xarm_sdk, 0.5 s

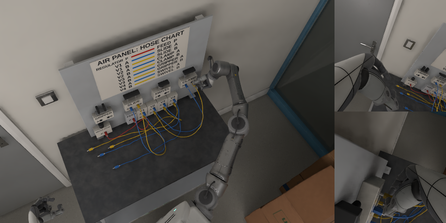R 615 -666 216, 50 68 -54, -15 -54 -83, 0, tips 18 40 123, 19 62 124, 7 49 68, -11 47 60. L 463 277 449, 15 -79 -59, -97 -24 8, 13, tips 16 -30 122, 18 -72 123, 7 -47 80, -11 -43 71. Base. Camera 9 137 1598, 36 -35 -87, -66 -75 2
right.set_servo_cartesian([614.6, -665.7, 215.7, -122.9, -9.4, -29.9])
right.set_gripper_position(0)
right.move_thumb(17.9, 40.0, 122.5)
right.move_index(18.8, 62.1, 123.6)
right.move_middle(7.0, 49.0, 67.7)
right.move_ring(-10.7, 47.0, 59.6)
left.set_servo_cartesian([462.7, 276.6, 448.8, 172.3, -53.5, -70.1])
left.set_gripper_position(108)
left.move_thumb(16.2, -29.9, 122.5)
left.move_index(18.1, -71.6, 123.4)
left.move_middle(7.0, -46.8, 79.8)
left.move_ring(-10.9, -43.4, 71.0)
base.move(0.0, 0.0, 0.0)

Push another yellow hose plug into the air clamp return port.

right.set_servo_cartesian([618.2, -666.3, 215.8, -123.0, -9.5, -30.0])
right.set_gripper_position(3)
right.move_thumb(18.9, 54.9, 116.8)
right.move_index(21.9, 49.0, 117.0)
right.move_middle(7.0, 48.5, 67.9)
right.move_ring(-10.7, 47.0, 60.6)
left.set_servo_cartesian([462.3, 276.7, 449.0, 172.3, -53.6, -70.0])
left.set_gripper_position(107)
left.move_thumb(16.5, -29.8, 122.5)
left.move_middle(7.0, -46.9, 79.3)
left.move_ring(-11.0, -44.2, 70.5)
base.move(-0.1, 0.0, 0.0)
